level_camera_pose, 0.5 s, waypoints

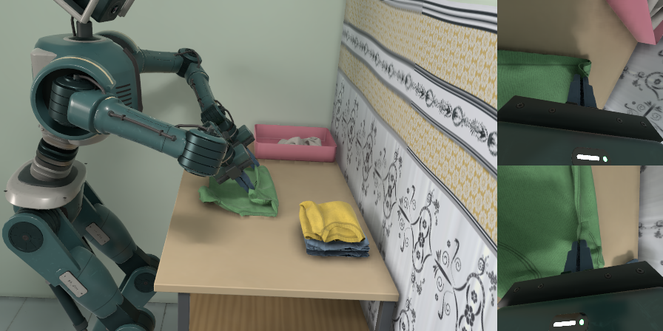R 36 600 1363, 55 78 29, 80 -59 8, 3. L 55 612 1573, 65 75 13, 75 -66 8, 3. Base. Camera 646, 2 37 93, 100 -6 0
R509650591555578529580441508003 L514653643565575513575434508003 B500500500

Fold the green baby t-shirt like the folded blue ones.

R506650591556578527580440508005 L512654643565574517574433508000
